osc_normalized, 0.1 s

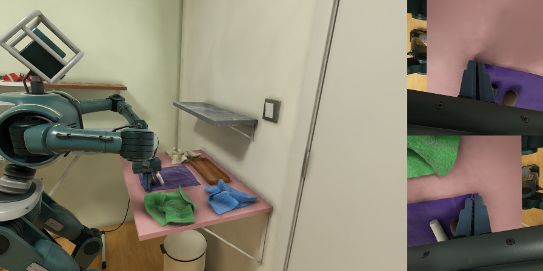R 392 -107 22, 0 0 -100, -100 -1 0, 2. L 395 113 22, 0 0 -100, 100 0 0, 2. Base. Camera 230 -996 490, 40 88 -26, 91 -40 7

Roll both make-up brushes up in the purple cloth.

[0.028, 0.001, 0.034, -0.013, 0.050, -0.001, 0.99, 0.024, 0.006, 0.040, -0.002, 0.050, 0.001, 1.00, 0.000, 0.000, 0.000]
